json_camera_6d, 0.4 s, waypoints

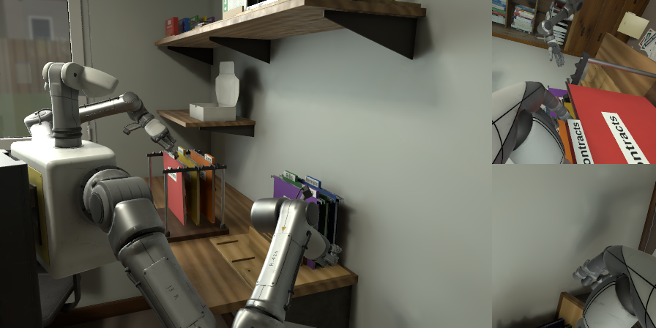R 196 181 1068, 30 -3 95, 60 78 -17, 104, tips 9 -10 133, 25 112 135, 7 113 135, -11 113 131. L -293 -44 1622, 56 73 39, -45 -13 88, 54, tips 11 -3 134, 17 -97 136, 7 -49 68, -11 -47 60. Base. Camera 619, 2 -98 -22
{"right": {"position": [0.196, 0.181, 1.068], "rotation": [0.739, -0.624, -0.252, 0.602, 0.781, -0.169], "gripper": 0.104, "thumb": [0.009, -0.010, 0.133], "index": [0.025, 0.112, 0.135], "middle": [0.007, 0.113, 0.135], "ring": [-0.011, 0.113, 0.131]}, "left": {"position": [-0.293, -0.044, 1.622], "rotation": [-0.698, 0.668, -0.256, -0.451, -0.133, 0.882], "gripper": 0.054, "thumb": [0.011, -0.003, 0.134], "index": [0.017, -0.097, 0.136], "middle": [0.007, -0.049, 0.068], "ring": [-0.011, -0.047, 0.060]}, "base": [0.000, 0.000, 0.000]}

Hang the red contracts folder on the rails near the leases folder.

{"right": {"position": [0.196, 0.182, 1.068], "rotation": [0.740, -0.623, -0.252, 0.601, 0.781, -0.169], "gripper": 0.104, "thumb": [0.009, -0.010, 0.133], "index": [0.025, 0.112, 0.135], "middle": [0.007, 0.113, 0.135], "ring": [-0.011, 0.113, 0.131]}, "left": {"position": [-0.293, -0.039, 1.623], "rotation": [-0.698, 0.668, -0.256, -0.451, -0.134, 0.882], "gripper": 0.039, "thumb": [0.011, -0.034, 0.132], "index": [0.018, -0.066, 0.133], "middle": [0.007, -0.049, 0.068], "ring": [-0.011, -0.047, 0.060]}, "base": [0.000, 0.000, 0.000]}
